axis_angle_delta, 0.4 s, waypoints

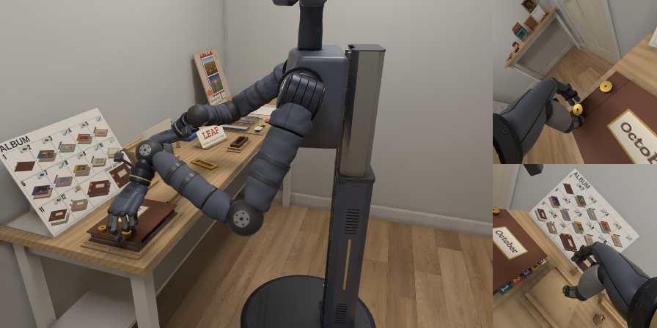R 532 69 924, 24 3 -97, 96 14 24, 56, tips 15 11 124, 24 82 125, 6 82 125, -10 40 66, -21 39 60. L 517 359 856, 0 0 -100, -37 -93 0, 30, tips 14 -23 125, 24 -69 125, 6 -68 126, -10 -40 66, -21 -39 59. Base. Camera 73 1186 1436, 13 -91 -40, -99 -14 -1

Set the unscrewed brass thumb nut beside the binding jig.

right position: 0.0 0.0 0.0; gripper: 5.6; thumb: 0.0 0.0 0.0; index: 0.0 0.0 0.0; middle: 0.0 0.0 0.0; ring: 0.0 0.0 -0.1; little: 0.0 0.0 -0.1
left position: 0.0 -0.3 0.1; gripper: 2.9; thumb: 0.2 -0.2 0.0; index: 0.0 0.0 0.0; middle: 0.0 0.0 0.0; ring: 0.0 0.0 0.0; little: -0.1 0.0 -0.1
base: 0.0 0.0 0.1
